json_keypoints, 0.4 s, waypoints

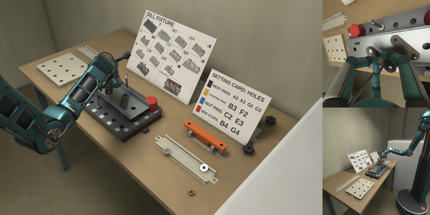R 605 -83 149, 44 12 -89, -87 -19 -46, 15, tips 0 -5 146, 18 10 153, -19 11 153. Base. Camera -232 -387 776, 75 9 -66, 13 -99 1
{"arm": {"points": [551.8, -96.6, 255.1, 620.4, -79.3, 156.6, 589.9, -86.0, 140.5], "thumb": [0.0, -4.8, 146.2], "index": [18.1, 10.5, 153.0], "middle": [-19.0, 11.0, 152.7]}, "base": [0.0, 0.0, 0.000]}

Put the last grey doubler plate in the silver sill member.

{"arm": {"points": [612.9, -40.1, 236.8, 680.0, -31.1, 137.2, 662.3, -33.4, 127.2], "thumb": [0.0, -4.3, 146.3], "index": [0.2, 0.5, 143.1], "middle": [-1.1, 1.0, 143.3]}}
